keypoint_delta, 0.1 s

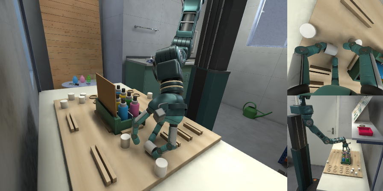R 34 258 306, -34 94 -7, -56 -14 81, 52, tips 0 -37 153, 29 17 153, -28 16 152. Base. Camera 1158, 3 35 94, 100 -8 0

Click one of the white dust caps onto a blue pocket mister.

R500501500503501498498499505t500504500i498499500m494503501 B500500500
